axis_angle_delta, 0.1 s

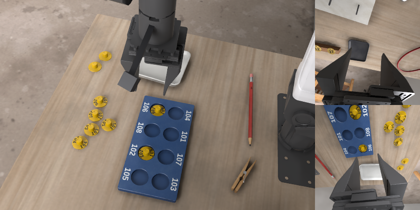R 343 -298 77, -1 0 -100, 100 2 -1, 49. L 399 296 127, 0 -1 -100, 0 100 -1, 75. Camera 278 108 596, 7 -58 -81, -98 -18 4

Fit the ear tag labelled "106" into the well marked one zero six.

right position: 2.7 0.5 2.2; rotation: -0.13 -0.95 0.29 0.8; gripper: 6.4
left position: 0.0 0.0 0.0
